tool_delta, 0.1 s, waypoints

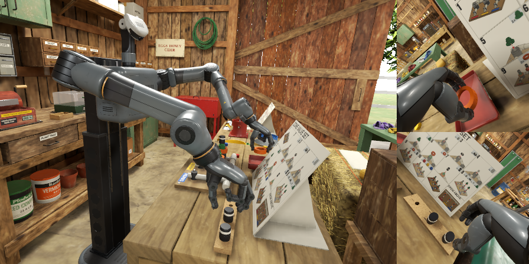R 87 315 515, 0 100 0, 100 0 3, 45, tips 16 16 124, 26 77 125, 6 77 125, -13 40 67. L 313 335 1043, 0 100 1, -99 0 14, 51, tips 17 -12 124, 27 -80 125, 6 -80 125, -13 -42 57. Base. Camera 431, 1 25 97, 100 -4 0

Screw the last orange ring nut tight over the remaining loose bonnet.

R500500501500500500499t500499500i500500500m500501500r500500500 L581569479499500500485t501484498i500507499m500509498r500500500 B500500500
